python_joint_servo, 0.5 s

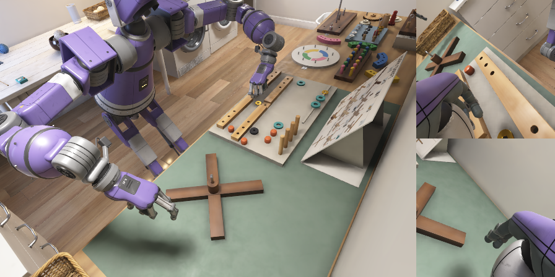R joints 85 82 -48 99 93 -61 -11, 511 -396 173, 0 0 -100, 91 41 0, 96, tips 15 -12 123, 24 105 124, 6 106 125, -10 40 66. L joints 107 79 -92 105 120 -60 -85, 427 290 62, 14 -1 -99, 9 100 0, 24, tips 16 -20 106, 17 -74 107, 6 -44 75, -10 -41 66. Torso joints 387. Base. Camera 876 -542 736, -49 52 -70, 79 61 -10
right.servo_j([1.481, 1.432, -0.837, 1.726, 1.630, -1.072, -0.189])
right.gripper.move(0.096)
right.move_thumb(0.015, -0.012, 0.123)
right.move_index(0.024, 0.105, 0.124)
right.move_middle(0.006, 0.106, 0.125)
right.move_ring(-0.010, 0.040, 0.066)
left.servo_j([1.860, 1.375, -1.603, 1.824, 2.102, -1.048, -1.489])
left.gripper.move(0.024)
left.move_thumb(0.016, -0.020, 0.106)
left.move_index(0.017, -0.074, 0.107)
left.move_middle(0.006, -0.044, 0.075)
left.move_ring(-0.010, -0.041, 0.066)
torso.move(0.387)
base.move(0.000, 0.000, 0.000)

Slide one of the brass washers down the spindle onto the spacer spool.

right.servo_j([1.483, 1.432, -0.835, 1.726, 1.630, -1.075, -0.189])
right.move_middle(0.005, 0.106, 0.125)
left.servo_j([1.881, 1.356, -1.719, 1.803, 2.117, -0.967, -1.546])
left.move_index(0.016, -0.074, 0.108)
left.move_ring(-0.010, -0.041, 0.067)
torso.move(0.386)
